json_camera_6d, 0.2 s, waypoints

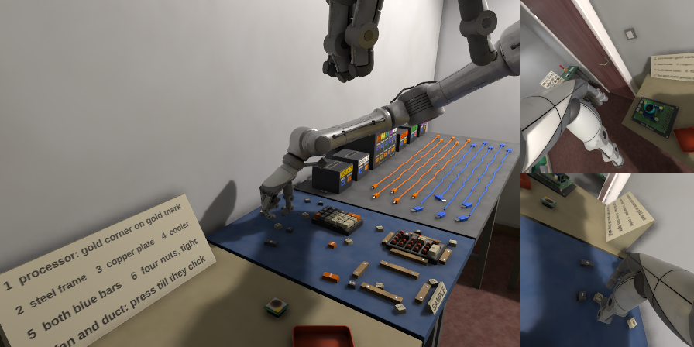R 53 124 1068, 4 93 36, -87 21 -45, 10, tips 17 32 122, 18 70 124, 6 47 80, -11 43 71. L 116 -91 278, 4 93 36, 95 -15 28, 104, tips 9 10 133, 25 -112 135, 6 -113 135, -11 -113 131. Base. Camera 542, -4 -93 -36
{"right": {"position": [0.053, 0.124, 1.068], "rotation": [0.491, 0.290, -0.822, -0.870, 0.211, -0.445], "gripper": 0.010, "thumb": [0.017, 0.032, 0.122], "index": [0.018, 0.070, 0.124], "middle": [0.006, 0.047, 0.080], "ring": [-0.011, 0.043, 0.071]}, "left": {"position": [0.116, -0.091, 0.278], "rotation": [-0.318, -0.330, 0.889, 0.947, -0.154, 0.281], "gripper": 0.104, "thumb": [0.009, 0.010, 0.133], "index": [0.025, -0.112, 0.135], "middle": [0.006, -0.113, 0.135], "ring": [-0.011, -0.113, 0.131]}, "base": [0.000, 0.000, 0.000]}

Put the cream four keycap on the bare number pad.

{"right": {"position": [0.051, 0.145, 1.075], "rotation": [0.491, 0.296, -0.819, -0.870, 0.216, -0.443], "gripper": 0.010, "thumb": [0.017, 0.032, 0.122], "index": [0.018, 0.070, 0.124], "middle": [0.006, 0.047, 0.080], "ring": [-0.011, 0.043, 0.070]}, "left": {"position": [0.115, -0.091, 0.278], "rotation": [-0.317, -0.330, 0.889, 0.947, -0.153, 0.281], "gripper": 0.104, "thumb": [0.009, 0.010, 0.133], "index": [0.025, -0.112, 0.135], "middle": [0.006, -0.113, 0.135], "ring": [-0.011, -0.113, 0.131]}, "base": [0.000, 0.000, 0.000]}
